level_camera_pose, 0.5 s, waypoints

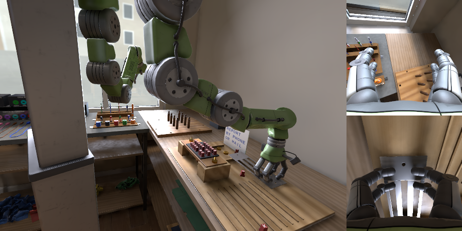R 415 409 565, 3 100 -4, -91 1 -40, 28, tips 18 -24 130, 18 21 129, -18 26 131, -18 -27 131. L -211 73 1229, 10 62 78, 96 -26 8, 126, tips 18 74 147, 18 -74 147, -18 -74 147, -18 74 147. Base. Camera 425, 1 27 96, 100 -5 0
R604602391503600496409501460028t500500500i500500500m500500500r500500500 L447518557510562578596474508126t500500500i500500500m500500500r500500500 B500500500

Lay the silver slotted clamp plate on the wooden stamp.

R604602391502600496409500460023t500502499i500496499m500491496r500510497 L447518557510562578596475508126
